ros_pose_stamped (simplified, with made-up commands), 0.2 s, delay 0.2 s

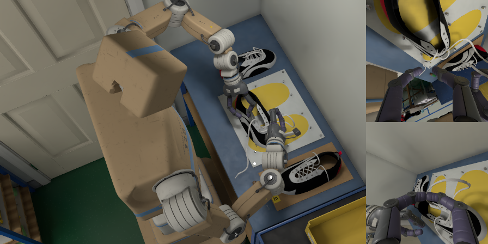R 464 9 167, 51 78 -36, 23 -53 -82, 0, tips 0 -7 130, 0 5 131. L 356 81 114, 3 -57 -82, 82 -46 35, 20, tips 0 19 146, 0 -17 146. Base. Camera 51 -580 1660, 5 43 -90, 92 -37 -12
right_pose: {position: {x: 0.4638, y: 0.0086, z: 0.1674}, orientation: {x: -0.825, y: 0.033, z: -0.291, w: 0.484}}
right_gripper: {position: 0.0000}
right_thumb: {thumb_x: 0.0000, thumb_y: -0.0070, thumb_z: 0.1304}
right_index: {index_x: 0.0000, index_y: 0.0047, index_z: 0.1306}
left_pose: {position: {x: 0.3562, y: 0.0809, z: 0.1140}, orientation: {x: 0.844, y: 0.445, z: -0.127, w: 0.272}}
left_gripper: {position: 0.0195}
left_thumb: {thumb_x: 0.0000, thumb_y: 0.0187, thumb_z: 0.1460}
left_index: {index_x: 0.0000, index_y: -0.0174, index_z: 0.1465}
base: {forward: 0.0000, left: 0.0000, turn_left: 0.000}

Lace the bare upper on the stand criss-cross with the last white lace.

right_pose: {position: {x: 0.4664, y: 0.0249, z: 0.1401}, orientation: {x: -0.830, y: 0.045, z: -0.275, w: 0.483}}
right_gripper: {position: 0.0001}
right_thumb: {thumb_x: 0.0000, thumb_y: -0.0011, thumb_z: 0.1262}
right_index: {index_x: 0.0000, index_y: -0.0048, index_z: 0.1248}
left_pose: {position: {x: 0.3566, y: 0.0805, z: 0.1140}, orientation: {x: 0.843, y: 0.446, z: -0.128, w: 0.272}}
left_gripper: {position: 0.0201}
left_thumb: {thumb_x: 0.0000, thumb_y: 0.0190, thumb_z: 0.1461}
left_index: {index_x: 0.0000, index_y: -0.0178, index_z: 0.1466}
base: {forward: 0.0002, left: 0.0000, turn_left: 0.000}
